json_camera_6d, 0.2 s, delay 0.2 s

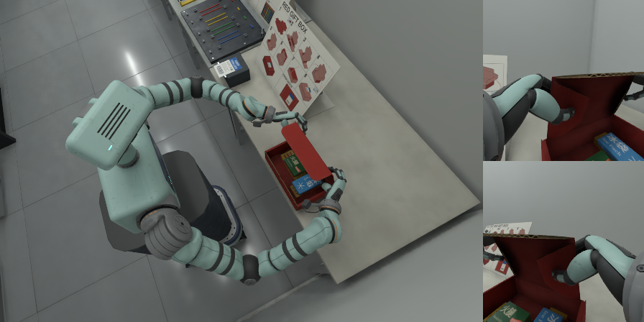R 283 38 866, -14 -55 82, 77 -59 -26, 15, tips 13 24 104, 18 52 105, 3 51 104. L 210 -96 931, 59 79 18, -80 53 29, 12, tips 13 -26 103, 17 -51 105, 3 -51 104. Base. Camera 1859, -11 -38 -92
{"right": {"position": [0.283, 0.038, 0.866], "rotation": [-0.626, -0.595, -0.504, 0.767, -0.588, -0.257], "gripper": 0.015, "thumb": [0.013, 0.024, 0.104], "index": [0.018, 0.052, 0.105], "middle": [0.003, 0.051, 0.104]}, "left": {"position": [0.210, -0.096, 0.931], "rotation": [-0.133, 0.313, -0.940, -0.799, 0.527, 0.289], "gripper": 0.012, "thumb": [0.013, -0.026, 0.103], "index": [0.017, -0.051, 0.105], "middle": [0.003, -0.051, 0.104]}, "base": [0.000, 0.000, 0.000]}

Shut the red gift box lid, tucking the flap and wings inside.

{"right": {"position": [0.250, 0.068, 0.891], "rotation": [-0.839, -0.407, -0.361, 0.544, -0.614, -0.572], "gripper": 0.000, "thumb": [0.013, 0.037, 0.100], "index": [0.017, 0.044, 0.102], "middle": [0.003, 0.045, 0.103]}, "left": {"position": [0.176, -0.066, 0.956], "rotation": [-0.355, 0.494, -0.794, -0.573, 0.556, 0.602], "gripper": 0.000, "thumb": [0.013, -0.038, 0.099], "index": [0.017, -0.037, 0.100], "middle": [0.003, -0.043, 0.102]}, "base": [0.000, 0.000, 0.000]}
